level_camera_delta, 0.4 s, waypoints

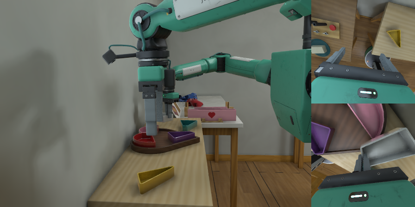R 58 276 1345, 0 100 0, -67 0 74, 4. L -5 129 562, 0 100 0, 12 0 99, 110. Base. Camera 376, -1 15 99, 100 3 0

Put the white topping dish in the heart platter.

R503499455500408500497 L500500500500500500500 B500500500
